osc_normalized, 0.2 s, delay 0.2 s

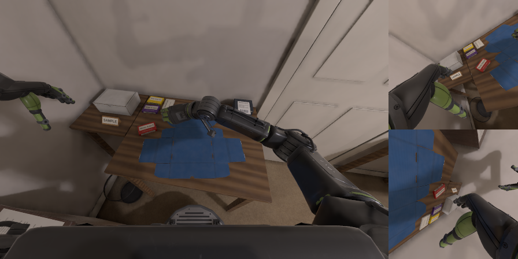R 529 78 983, 84 18 -51, -35 90 -26, 96, tips 15 -12 123, 21 106 124, 4 106 125, -13 107 122, -28 104 102. L 396 437 1115, 0 0 -100, -100 0 0, 96, tips 15 12 123, 21 -106 124, 4 -106 125, -13 -107 122, -28 -104 102. Base. Head 0 52. Camera 98 2 1412, 61 0 -79, 0 -100 0

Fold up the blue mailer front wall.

[-0.080, -0.155, -0.161, 0.026, 0.339, -0.177, -1.00, 0.000, 0.000, 0.000, 0.000, 0.000, 0.000, 0.000, 0.000, 0.000, 0.000, 0.000, 0.000, 0.000, 0.000, 0.000, 0.000, 0.000, 0.000, 0.000, 0.000, 0.000, -1.00, 0.000, 0.000, 0.000, 0.000, 0.000, 0.000, 0.000, 0.000, 0.000, 0.000, 0.000, 0.000, 0.000, 0.000, 0.000, 0.000, 0.000, 0.000, 0.000, 0.000]
